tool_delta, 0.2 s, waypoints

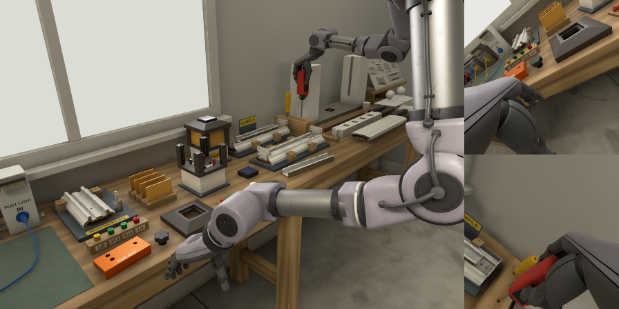R 314 263 1529, 4 100 9, -68 -4 74, 35, tips 26 21 125, 23 71 126, 5 69 126, -12 63 120, -31 63 110. L -84 519 573, 0 100 0, 85 0 -53, 96, tips 15 12 123, 26 -105 124, 5 -106 125, -16 -106 122, -40 -102 103. Base. Camera 1264, -1 37 93, 100 4 0

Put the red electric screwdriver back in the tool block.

R493505501499499498485t498535488i498478493m499490497r501495498l500500500 L500500500 B500500500
